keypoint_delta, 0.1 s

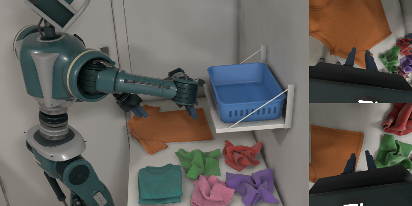R 93 940 1600, 28 95 13, 43 0 -90, 29. L -129 964 1668, 54 83 13, 70 -35 -63, 28. Base. Camera 1845, -4 48 88, 100 8 0

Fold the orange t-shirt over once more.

R504501503501500499501500499 L515495482492507492499500501 B500500500
